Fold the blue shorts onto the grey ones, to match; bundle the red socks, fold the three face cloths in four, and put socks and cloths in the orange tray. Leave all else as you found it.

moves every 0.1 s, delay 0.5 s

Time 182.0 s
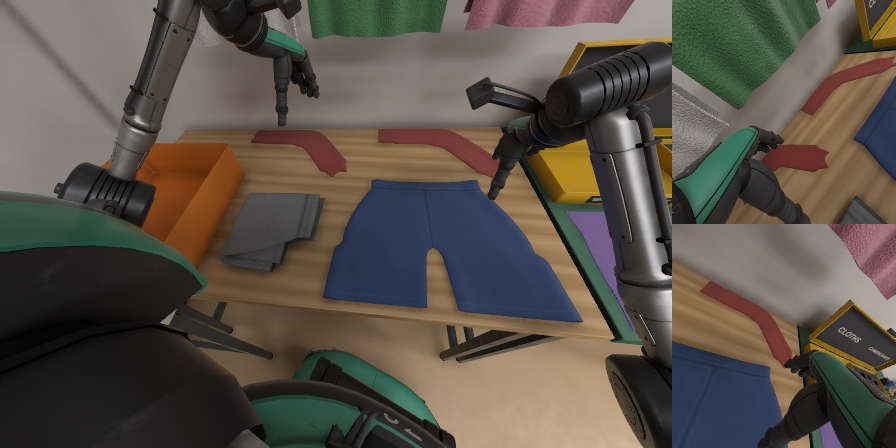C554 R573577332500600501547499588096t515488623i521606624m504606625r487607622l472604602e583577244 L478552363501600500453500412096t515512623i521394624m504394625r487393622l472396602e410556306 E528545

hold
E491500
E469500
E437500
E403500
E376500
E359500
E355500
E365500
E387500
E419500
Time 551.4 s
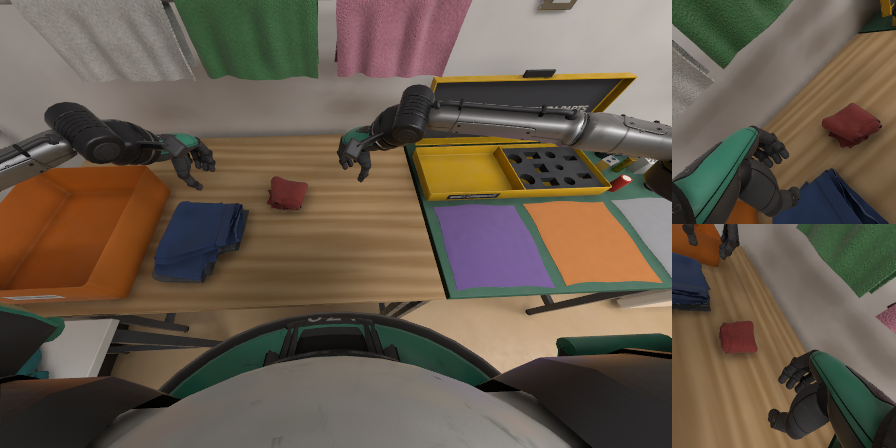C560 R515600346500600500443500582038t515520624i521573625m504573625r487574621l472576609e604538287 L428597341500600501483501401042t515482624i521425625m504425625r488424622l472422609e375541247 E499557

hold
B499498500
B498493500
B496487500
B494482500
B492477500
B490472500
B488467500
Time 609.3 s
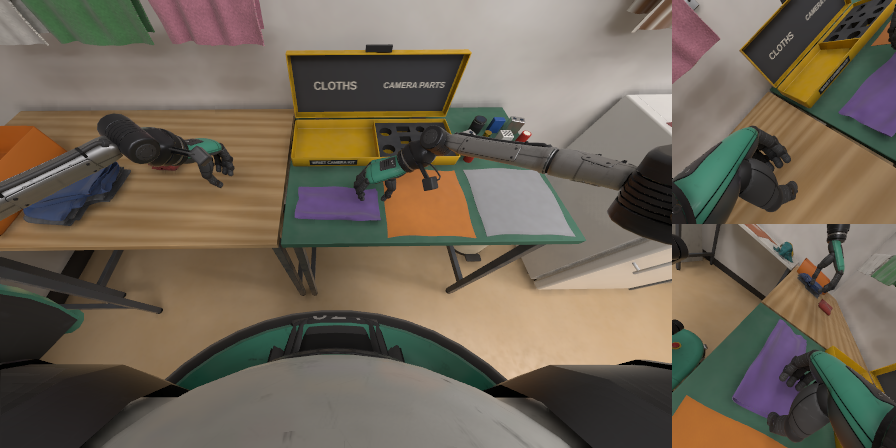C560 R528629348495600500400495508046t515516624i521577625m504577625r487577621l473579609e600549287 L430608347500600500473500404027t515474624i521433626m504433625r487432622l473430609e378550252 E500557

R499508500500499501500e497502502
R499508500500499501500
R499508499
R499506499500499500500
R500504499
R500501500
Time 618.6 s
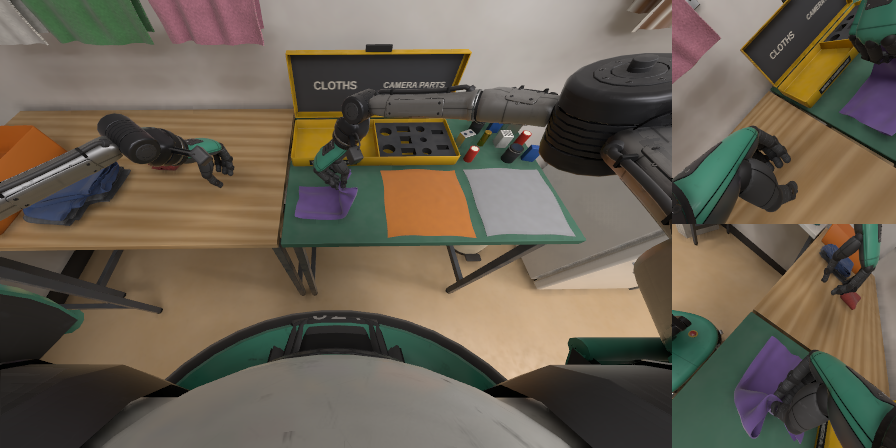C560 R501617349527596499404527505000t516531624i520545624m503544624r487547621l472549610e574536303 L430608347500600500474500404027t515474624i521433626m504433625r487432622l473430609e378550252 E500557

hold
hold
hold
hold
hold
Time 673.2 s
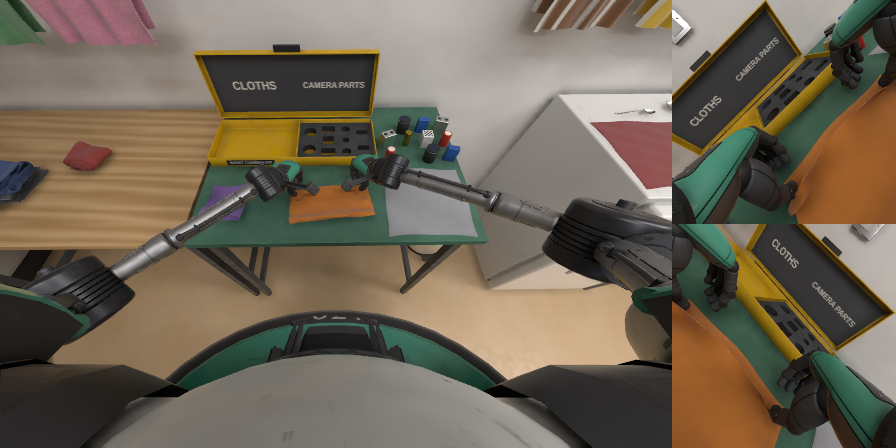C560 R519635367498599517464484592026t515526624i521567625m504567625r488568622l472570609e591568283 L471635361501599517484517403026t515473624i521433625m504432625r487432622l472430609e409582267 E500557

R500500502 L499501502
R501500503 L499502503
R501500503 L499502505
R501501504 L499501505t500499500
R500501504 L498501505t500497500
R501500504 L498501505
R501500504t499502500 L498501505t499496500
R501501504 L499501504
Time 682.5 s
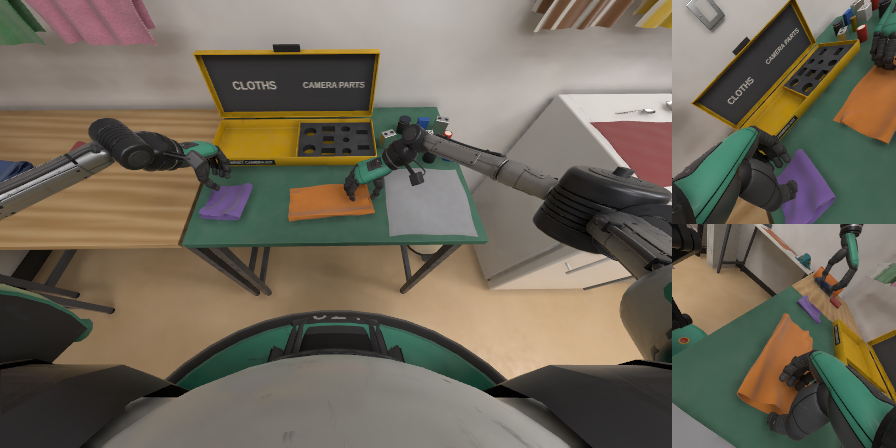C560 R522636353496600499400496494046t515517625i521577625m504577625r488577622l472579609e586561290 L429607344500600500475500403026t515473624i521433625m504432625r487432622l472430609e377548249 E500557

R501502500t500500499
R500503500
hold
R500503499t500499500
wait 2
Rt500503501i500496500m500496500r500495500l500495500
R500503500500499500500t500504501i500495500m500495500
Rr500495500l500495500
R498503499500500500500t499505500i500495500m500495500r500495500l500495500
R496504499t499505500i500496500m500495500r500495500l500495500
R495503499500500500500i500496500r500495500l500495500
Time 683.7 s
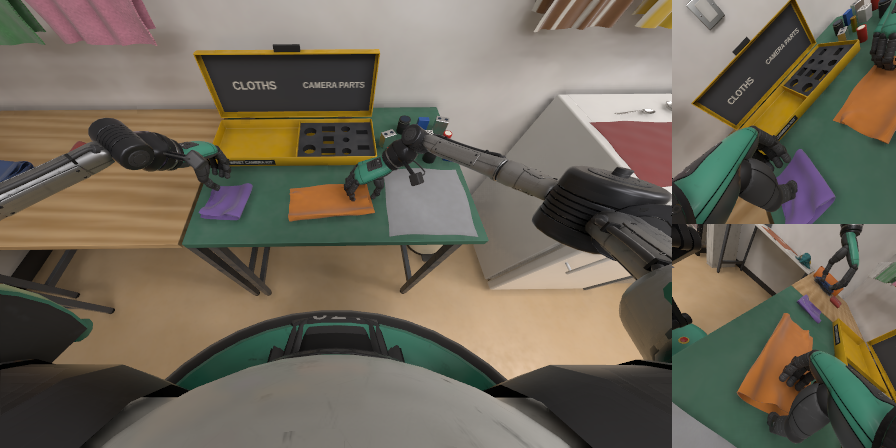C560 R522636353496600500400496494046t515516624i521577625m504577625r488577622l472579609e586561290 L429607344500600500475500403026t515473624i521433625m504432625r487432622l472430609e377548249 E500557

R495503499t499507499i500495500m500495500r500495500l500495500
R494503499t499508499m500495500r500495500l500495500
R494503499i500495500r500495500l500495500
R494503499t500508500i500495500m500496500r500495500l501495500
R494503498i500496500m500496500r500495500l501495500
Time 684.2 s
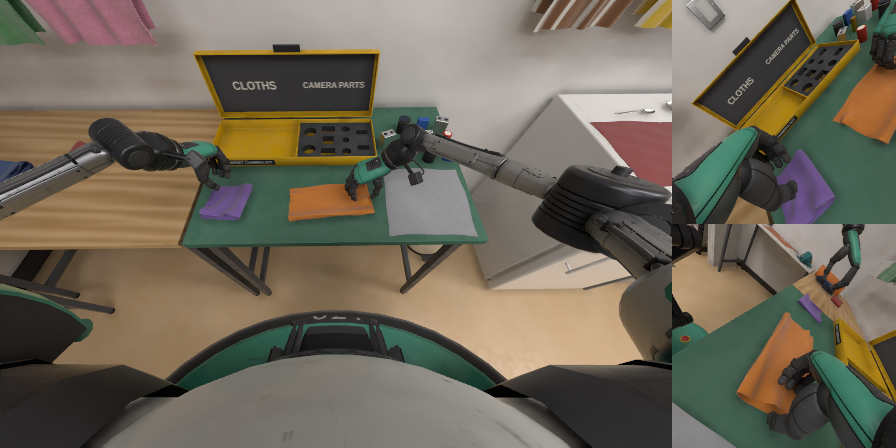C560 R522636354497600500400497494038t516516625i521569625m504569625r488569622l472571609e586561291 L429607344500600500475500403026t515473624i521433625m504432625r487432622l472430609e377548249 E500557

R494503498i500496500m500496500r500495500l500495500
R494503499t500511499i500495500m500496500r500495500l500495500
R493503499t500513499m500496500r500495500l500495500
R494503499i500495500m500496500r500495500l500495500
R494503498t500512499i500495500m500496500r500495500l500495500
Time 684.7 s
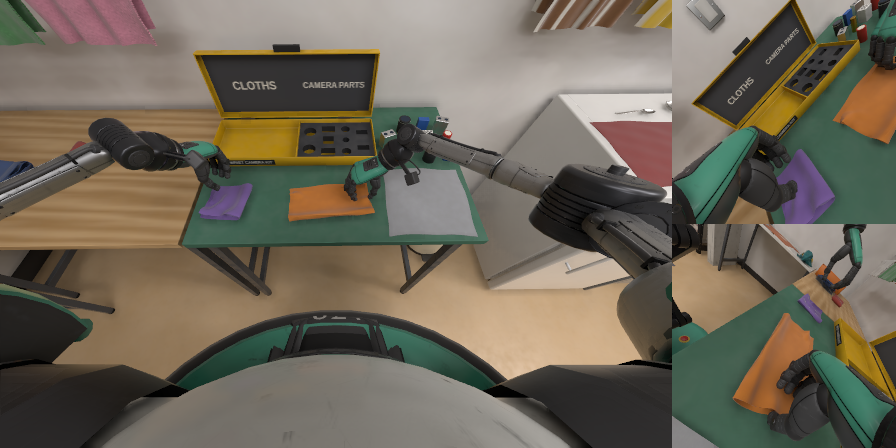C560 R520636354498600500400498494031t515516625i521562625m504563625r488561622l472563609e585561291 L429607344500600500475500403026t515473624i521433625m504432625r487432622l472430609e377548249 E500557

R494503498t500512499i500495500m500496500r500495500l500495500
R494503498t501512499i500495500m500496500r500495500l500495500
R495503498t501512499i500495499m500496500r500495500l500496500
Rt501511499i500495499m500496500
R497503499t501512499m500495500
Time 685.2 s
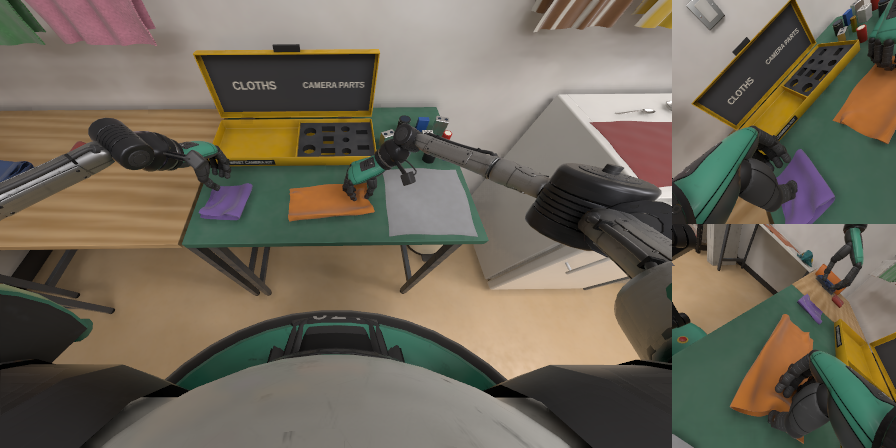C560 R518636354498600500400498494021t515520625i521556625m504556625r488554622l472555609e584561292 L429607344500600500475500403026t515473624i521433625m504432625r487432622l472430609e377548249 E500557

Rt501513499m500495500
Rt501511498i499497499m500499500
Rt502523494i499490496m500496498
Rt503534488i498484493m500493496
Rt504539485i498481491m501491495
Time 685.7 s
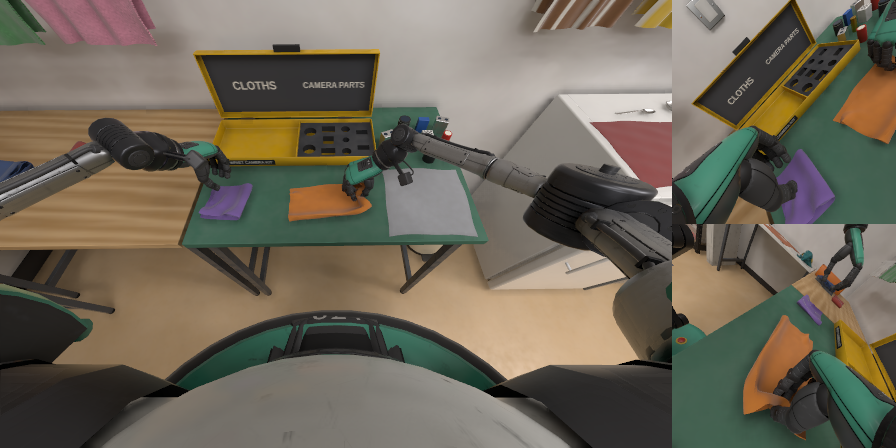C560 R516636353498600500400498494010t514526626i521550626m504551625r488547622l472549609e583561292 L429607344500600500475500403026t515473624i521433625m504432625r487432622l472430609e377548249 E500557

Rm501492496
R498502499500500500500
hold
hold
hold
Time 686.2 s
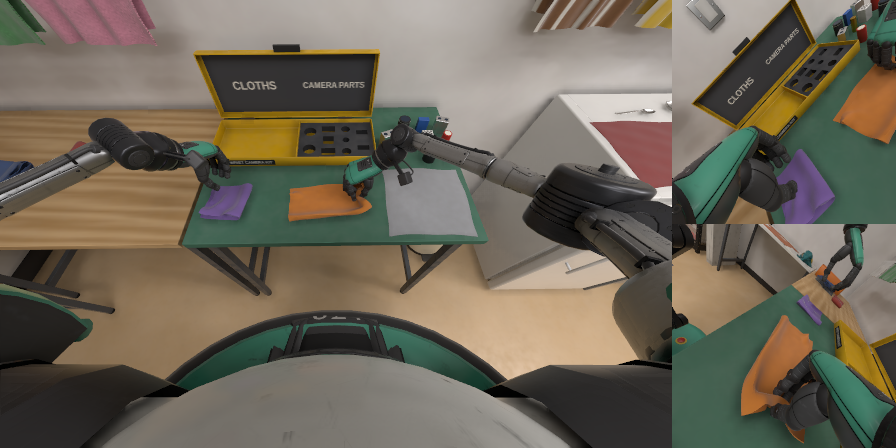C560 R516636353497600500400497494001t515532625i521548625m504548625r488547622l472549609e583561292 L429607344500600500475500403026t515473624i521433625m504432625r487432622l472430609e377548249 E500557

hold
R499496499
R498493499499500500500
R496489499499500499500
R496488499499500498500
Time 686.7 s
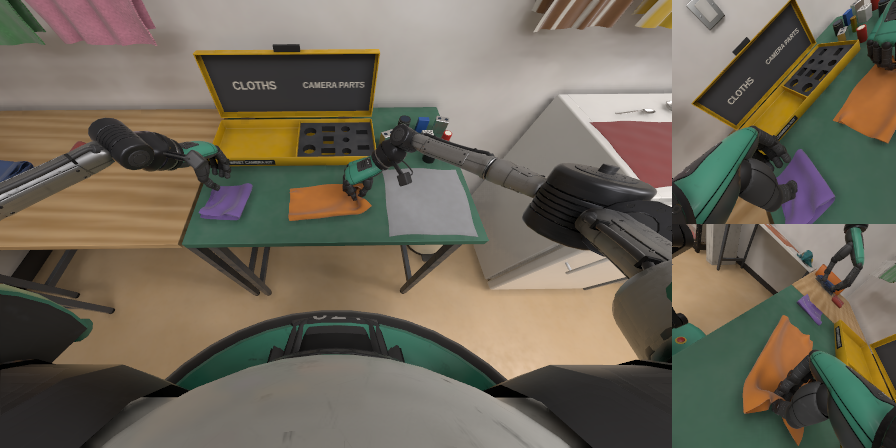C560 R516636353498600501400498494000t515533625i520548625m505548625r488547622l472549609e583561292 L429607344500600500475500403026t515473624i521433625m504432625r487432622l472430609e377548249 E500557

R496487499500500498500
R495486499500500498500
R493486499500500497500i499483492
R491486499500499496500
R489487499500499495500
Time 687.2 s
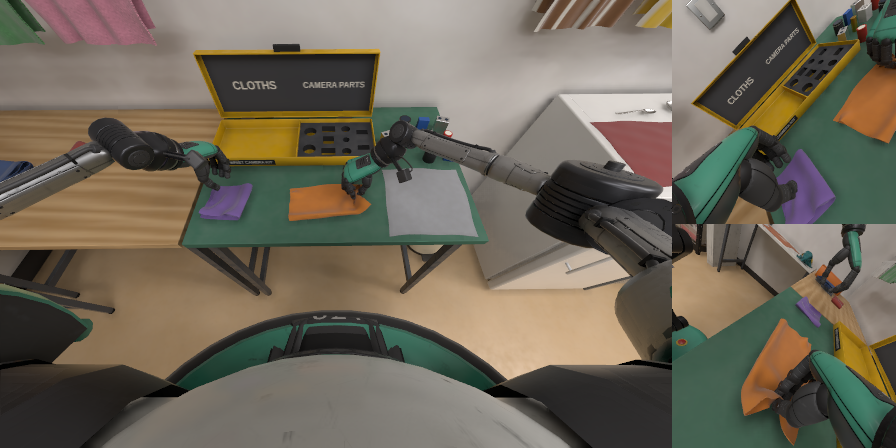C560 R515632353499600499400499494000t515534625i520548625m505549626r488547622l472549609e584559292 L429607344500600500475500403026t515473624i521433625m504432625r487432622l472430609e377548249 E500557

R487487499500500495500
R486488499501500495500
R486490498501499494500
R485492498500499494500
R483492498500499493500e485488508
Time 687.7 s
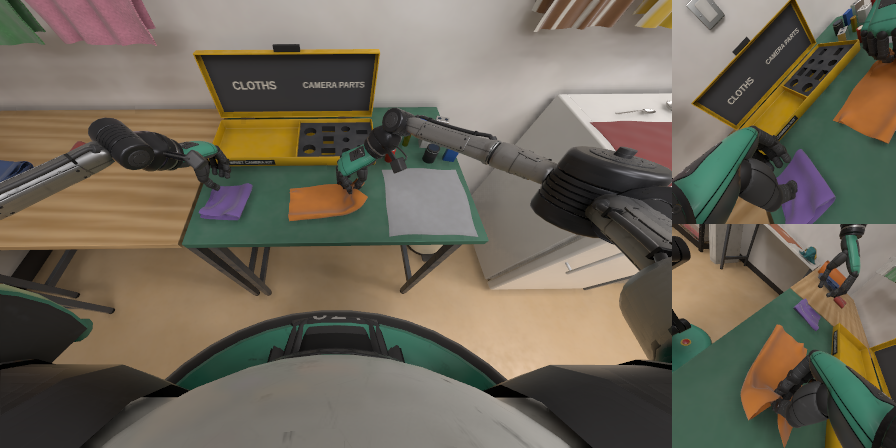C560 R511625352505600500400505493000t515535625i521549625m505549626r488547622l472549609e583555295 L429607344500600500475500403026t515473624i521433625m504432625r487432622l472430609e377548249 E500557

R483493498501500493500
R482493498501500493500
R482496497501499492500
R482498497501499492500
R481500498501500492500
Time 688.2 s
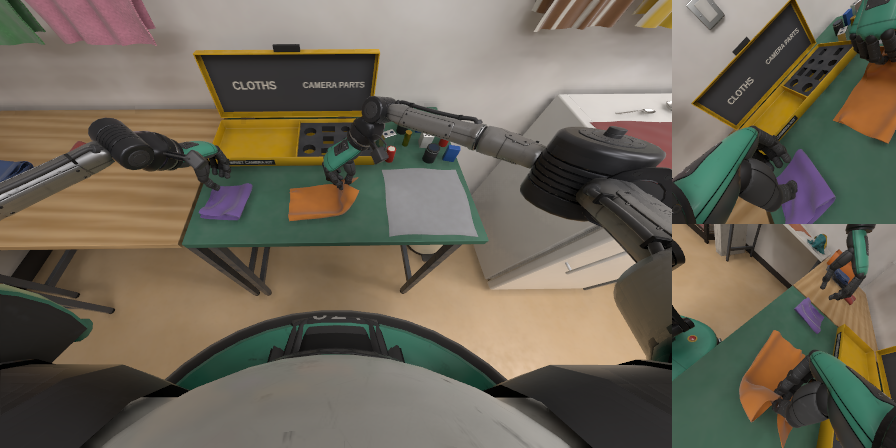C560 R503620351516599500402516492000t515535625i521549625m505549626r488547622l472549609e576551299 L429607344500600500475500403026t515473624i521433625m504432625r487432622l472430609e377548249 E500557

R482501498501500492500
R482504497501499493500
R483505498501499493500
R483506498501499493500
R484507498501500493500
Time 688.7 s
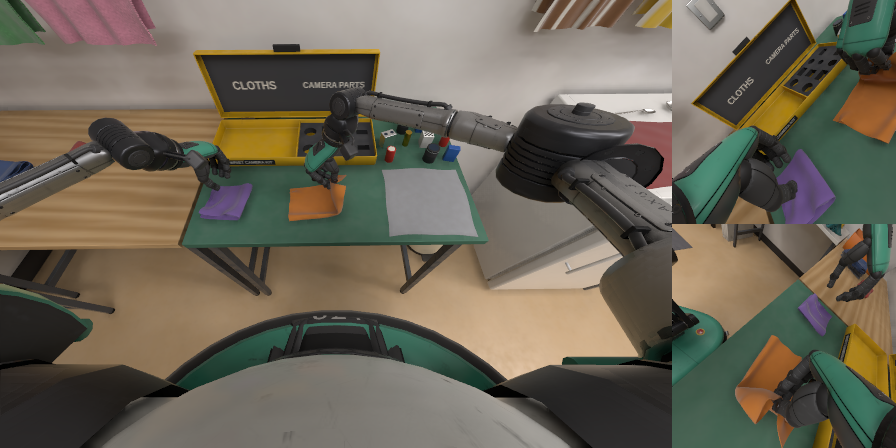C560 R494618350530595502405530492000t515535625i521548625m505549626r488547622l472549609e565547302 L429607344500600500475500403026t515473624i521433625m504432625r487432622l472430609e377548249 E500557

R485507498501500493500
R486507498501499493500
R488508498501499494500
R489509498501500495500
R490510499501500495500e474508491
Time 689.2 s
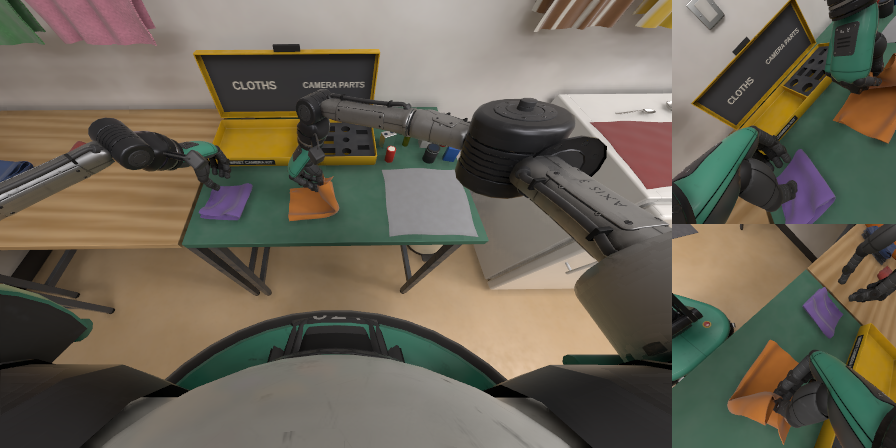C560 R486621349542591503410543491000t515535625i521548625m505549626r488547622l472549609e550547303 L429607344500600500475500403026t515473624i521433625m504432625r487432622l472430609e377548249 E500557

R491510499501499495500e474509489
R491510498501499496500e474506488
R492508499501500496500e473503487
R493507499501500497500e473504486
R495508498501499497500e477505486
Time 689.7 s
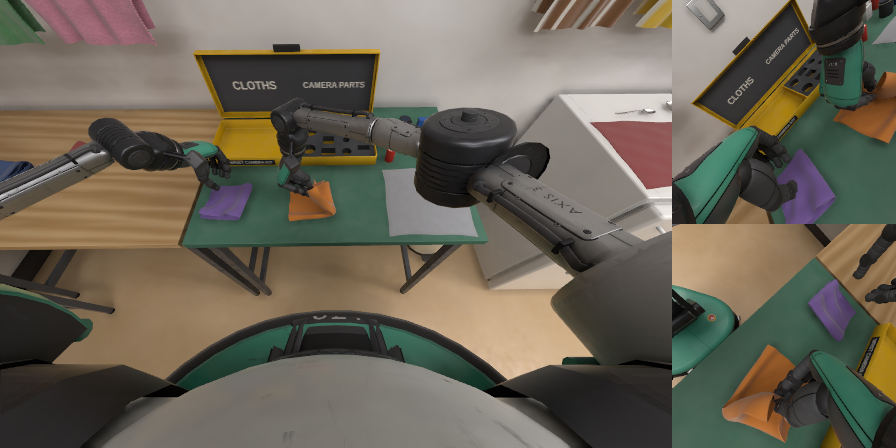C560 R480625349552585504415552492000t515535625i521548625m505549626r488547622l472549609e535549299 L429607344500600500475500403026t515473624i521433625m504432625r487432622l472430609e377548249 E500557

R498505498
hold
hold
hold
hold
